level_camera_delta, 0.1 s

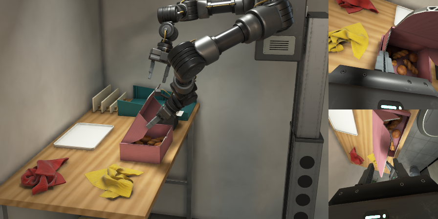R -33 503 1877, -25 91 -32, 95 30 13, 54. L -62 660 1714, -70 70 15, 20 -1 98, 2. Base. Camera 828, 0 33 95, 100 0 0

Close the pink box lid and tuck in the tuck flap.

R474508488492517492500 L500501500500500500501 B500500500
